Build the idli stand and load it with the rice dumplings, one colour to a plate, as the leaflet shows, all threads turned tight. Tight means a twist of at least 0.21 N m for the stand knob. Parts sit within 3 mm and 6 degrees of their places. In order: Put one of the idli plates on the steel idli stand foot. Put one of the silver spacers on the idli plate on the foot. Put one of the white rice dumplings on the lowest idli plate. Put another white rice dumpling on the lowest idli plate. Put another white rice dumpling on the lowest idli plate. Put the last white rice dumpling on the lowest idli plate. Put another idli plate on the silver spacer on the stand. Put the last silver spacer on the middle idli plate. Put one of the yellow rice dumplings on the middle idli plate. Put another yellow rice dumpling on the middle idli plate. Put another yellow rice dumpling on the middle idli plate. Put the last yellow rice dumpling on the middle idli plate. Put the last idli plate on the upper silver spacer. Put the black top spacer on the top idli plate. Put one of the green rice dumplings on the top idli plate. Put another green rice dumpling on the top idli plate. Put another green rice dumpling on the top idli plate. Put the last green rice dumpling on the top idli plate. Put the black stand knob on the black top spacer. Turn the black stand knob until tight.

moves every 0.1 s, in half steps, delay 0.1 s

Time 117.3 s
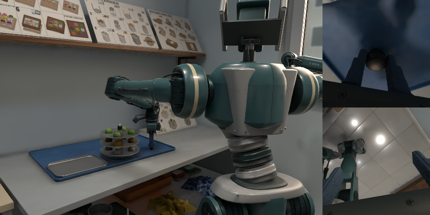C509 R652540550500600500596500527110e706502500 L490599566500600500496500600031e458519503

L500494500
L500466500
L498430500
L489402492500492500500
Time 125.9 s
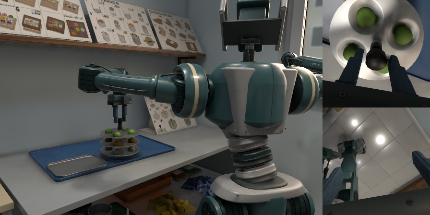C509 R652540550500600500596500527110e706502500 L454561539500600500552500586040e444509465

L500500500500380500500e500496498
L500500500500380500500
L500498500500380500500
L500500500500380500500
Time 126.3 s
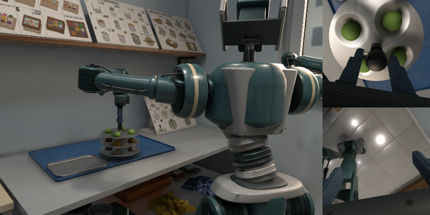C509 R652540550500600500596500527110e706502500 L454561539500600500466500594040e444508465

L500500500500390500460e500494498
L500500500500430500500
L500500502500474500500
hold
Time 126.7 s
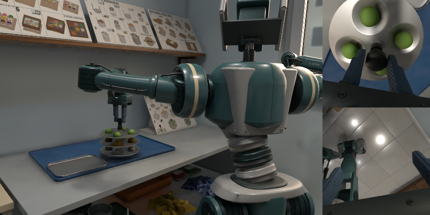C509 R652540550500600500596500527110e706502500 L454561539500600500412499547032e444508465

hold
hold
L500508500500550500500
L500514500500598500500
L500516500498618500500
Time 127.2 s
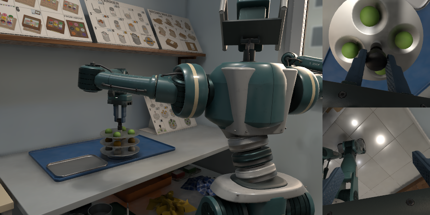C509 R652540550500600500596500527110e706502500 L454561539500600500418499557031e444508465

L500516500498620500500
L500516500500622500500e500500498
L500516500500622500500e500498498
L500516500498622500500e500502500
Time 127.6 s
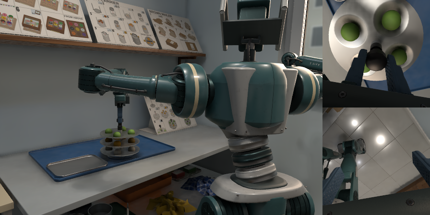C509 R652540550500600500596500527110e706502500 L454561539500600500479500598031e444508465

L500516500498622500500e500504502
L500516500500622500500e500504502
L500516500500622500500
L500516500500622500500
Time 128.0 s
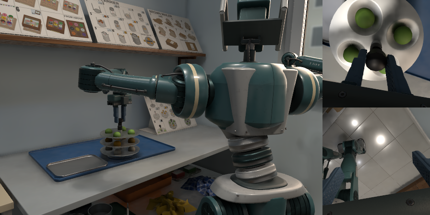C509 R652540550500600500596500527110e706502500 L454561539500600500571500570031e444508465

L500514500500622500500
L500514500500622500500
L500514500500620500500e500500500
L500514500500620500500e500496498
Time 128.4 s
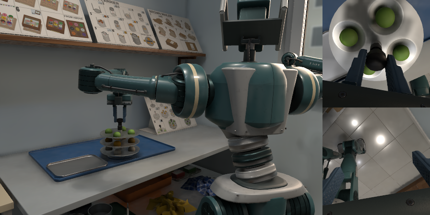C509 R652540550500600500596500527110e706502500 L454561539500600500599500489031e444509465

L500514500500622500500
L500514500500622502500
L500514500500622500500
L500514500500622500500
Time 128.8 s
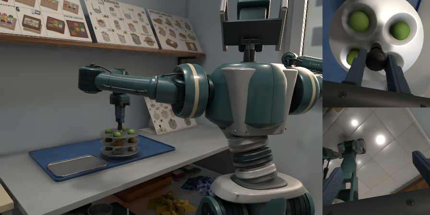C509 R652540550500600500596500527110e706502500 L454561539500600500555500416031e444509465

L500514500500622500500
L500514500500620500500e500500500
L500514500500622500500e500500500
L500514500500622500500
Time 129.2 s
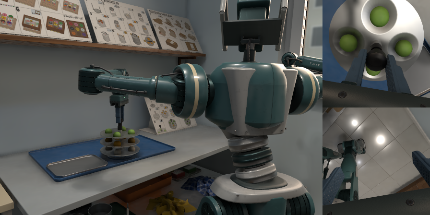C509 R652540550500600500596500527110e706502500 L454561539500600500480500402031e443510465

L500514500500622500500
L500514500500622500500
L500514500500614500500e500496498
L500514500500572500500e500494498
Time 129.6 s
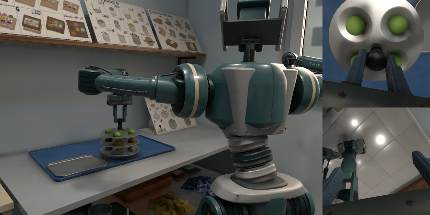C509 R652540550500600500596500527110e706502500 L454561539500600500411500453031e443510465

Le500502500
L500514500498506500500
hold
hold
